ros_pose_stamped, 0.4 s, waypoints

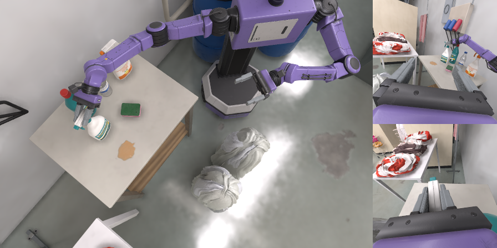R 468 -885 253, 78 -46 -42, -51 -86 0, 28. L 442 -215 280, 27 -96 0, -96 -27 0, 94. Camera 795 -492 1223, -25 3 -97, 13 99 0
right_pose: {position: {x: 0.4680, y: -0.8850, z: 0.2533}, orientation: {x: 0.814, y: -0.222, z: 0.518, w: 0.141}}
right_gripper: {position: 0.0282}
left_pose: {position: {x: 0.4422, y: -0.2146, z: 0.2795}, orientation: {x: 0.564, y: -0.427, z: 0.565, w: 0.425}}
left_gripper: {position: 0.0937}

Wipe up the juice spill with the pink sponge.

right_pose: {position: {x: 0.4678, y: -0.8836, z: 0.2547}, orientation: {x: 0.815, y: -0.223, z: 0.516, w: 0.139}}
right_gripper: {position: 0.0000}
left_pose: {position: {x: 0.4424, y: -0.2134, z: 0.2801}, orientation: {x: 0.564, y: -0.427, z: 0.565, w: 0.425}}
left_gripper: {position: 0.0940}
